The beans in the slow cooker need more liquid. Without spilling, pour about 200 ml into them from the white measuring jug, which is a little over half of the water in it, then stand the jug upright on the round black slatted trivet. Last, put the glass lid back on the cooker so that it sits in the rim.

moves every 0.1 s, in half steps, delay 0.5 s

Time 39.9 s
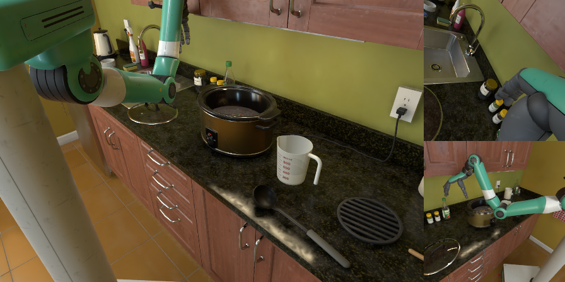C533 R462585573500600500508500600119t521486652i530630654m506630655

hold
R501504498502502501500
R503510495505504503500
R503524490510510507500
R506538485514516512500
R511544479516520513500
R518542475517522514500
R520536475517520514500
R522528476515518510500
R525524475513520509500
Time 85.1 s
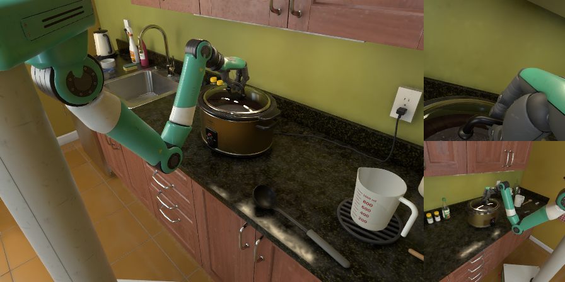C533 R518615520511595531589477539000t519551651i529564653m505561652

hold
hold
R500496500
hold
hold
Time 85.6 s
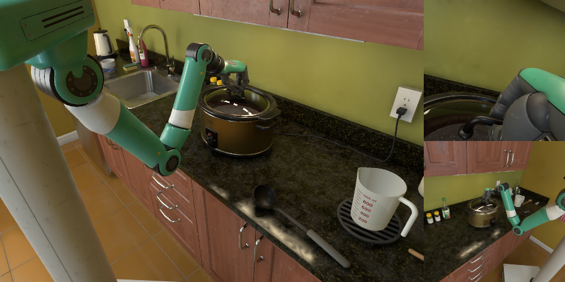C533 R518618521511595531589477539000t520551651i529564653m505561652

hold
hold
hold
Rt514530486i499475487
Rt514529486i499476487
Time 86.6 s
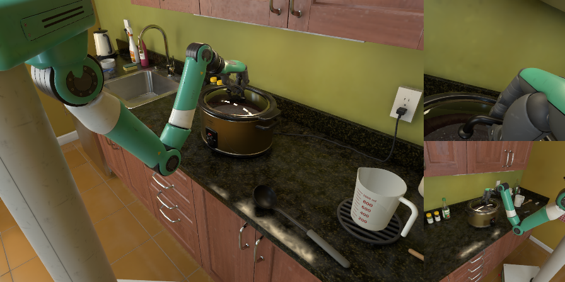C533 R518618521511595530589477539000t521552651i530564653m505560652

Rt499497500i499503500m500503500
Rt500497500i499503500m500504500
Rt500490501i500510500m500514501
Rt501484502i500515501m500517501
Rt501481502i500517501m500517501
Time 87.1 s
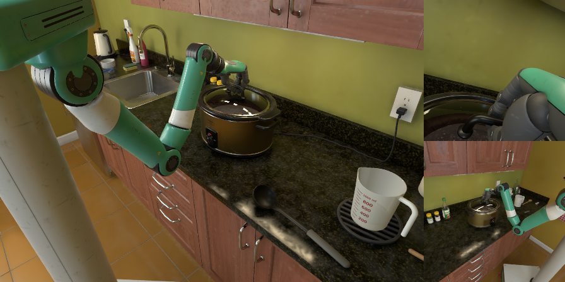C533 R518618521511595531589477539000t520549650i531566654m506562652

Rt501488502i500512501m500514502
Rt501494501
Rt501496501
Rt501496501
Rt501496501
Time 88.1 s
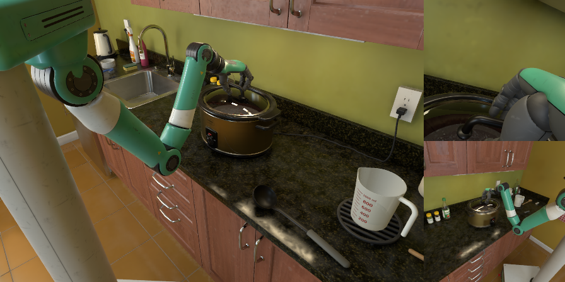C533 R518617521511595531589477539038t521529653i530588655m505588655

R496498498
R497492494503500499500
R493472487504500497500t500498500
R489450483505500496500t500502500
R469438495507500495500t500503499
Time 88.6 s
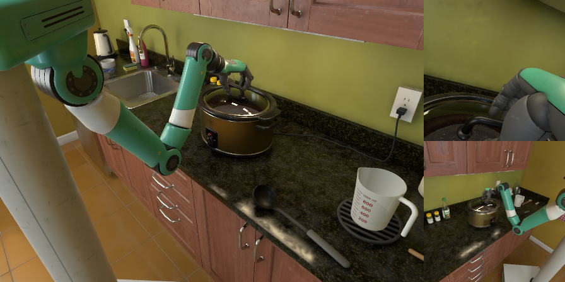C533 R518617521511595531589477539039t522529653i530588655m505588655

R444440511508500493500
R426448528509500491500
R419456536508500493500
R423464538507500495500
R432470534506500494500
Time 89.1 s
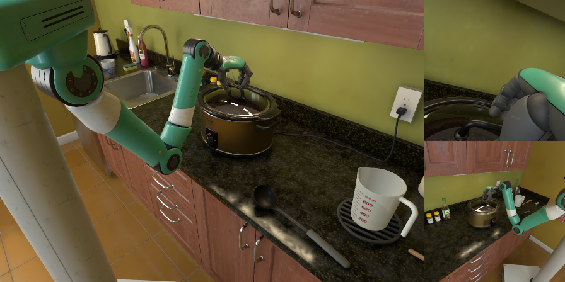C533 R516609518514593534589473538042t522525654i530588655m505588655

R450478525505498496500
R469486515
R485492508503500499500
hold
hold
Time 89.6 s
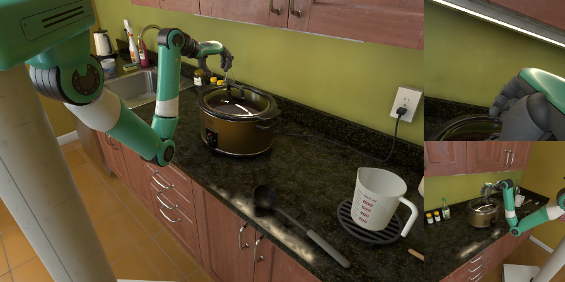C533 R496596526520589541587464535040t522527653i530588655m505588655

hold
hold
hold
hold
hold
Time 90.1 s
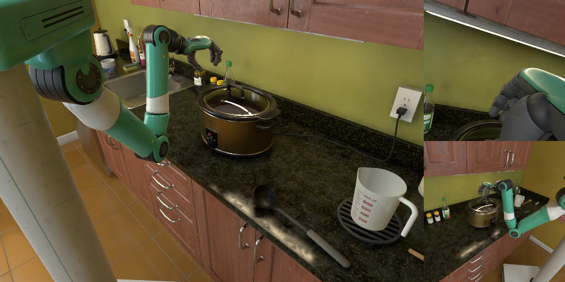C533 R490594530522588543586462535040t522527653i530588655m505588655

hold
hold
hold
hold
hold
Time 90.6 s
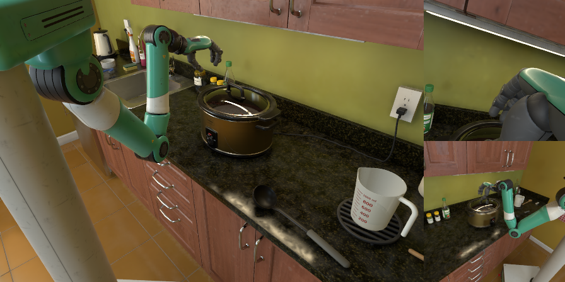C533 R490594530522588543586462535040t522527653i530588655m505588655

hold
hold
hold
hold
hold
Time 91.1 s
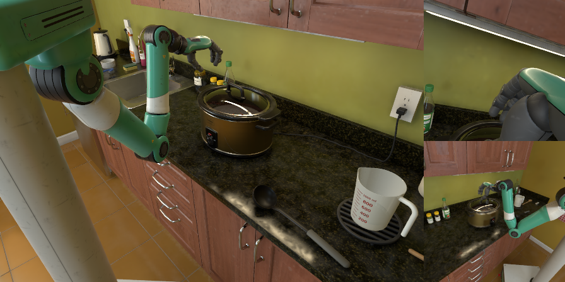C533 R490594530521588543586462535040t522527653i530588655m505588655

hold
hold
hold
hold
hold
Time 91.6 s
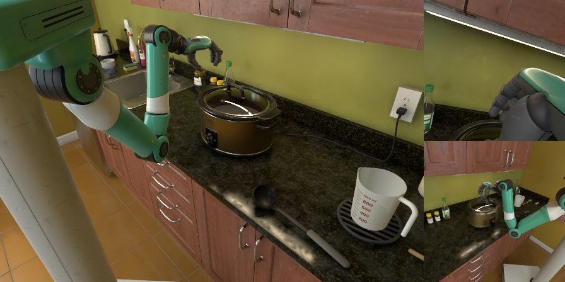C533 R490594530521588543586462535040t522527653i530588655m505588655

done
